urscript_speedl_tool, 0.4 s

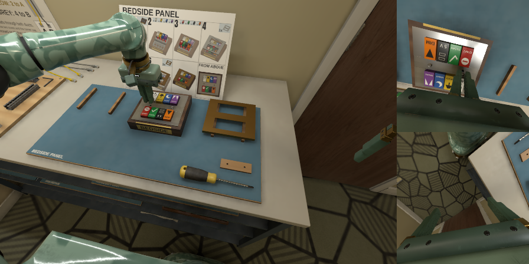R 383 310 145, -1 100 0, -82 -1 58, 110. L -169 392 449, 0 100 0, -98 0 20, 8. Base. Head 12 52. Camera 474, 0 79 62, 100 0 0

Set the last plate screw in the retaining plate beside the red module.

speedl(in_tool([0.000, 0.000, 0.000, 0.00, 0.00, 0.00]), a=5) # right
rq_move(0) # right
speedl(in_tool([-0.001, -0.003, 0.030, 0.00, 0.00, 0.00]), a=5) # left
rq_move(243) # left
set_base([0.000, 0.000, 0.000])
set_head([0.00, 0.00])
